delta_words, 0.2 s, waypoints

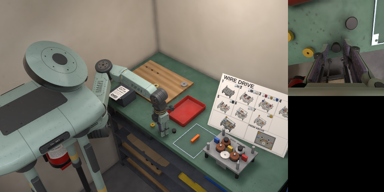R -37 1309 1185, 0 100 0, 52 0 -86, 37. Camera 1335, -7 66 75, 99 10 0

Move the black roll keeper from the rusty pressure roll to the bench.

R right 3 up 23 near 2 ccw 1
